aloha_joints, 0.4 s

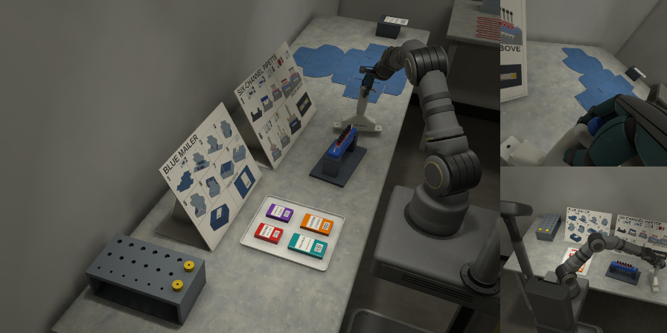R joints 48 40 -21 82 36 25 -11, 358 -507 170, 19 6 -98, 30 -96 0, 17, tips 13 23 104, 20 52 105, 5 53 105. Torso joints 573. Base. Camera 172 975 991, 30 -72 -63, -92 -39 2
[0.832, 0.698, -0.367, 1.428, 0.622, 0.430, -0.188, 0.21, 0.013, 0.023, 0.104, 0.020, 0.052, 0.105, 0.005, 0.053, 0.105, 0.573, 0.000, 0.000, 0.000]

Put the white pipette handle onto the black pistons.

[0.910, 0.584, -0.259, 1.352, 0.610, 0.657, -0.412, 0.03, 0.015, 0.042, 0.099, 0.019, 0.044, 0.103, 0.004, 0.043, 0.101, 0.573, 0.000, 0.000, 0.000]
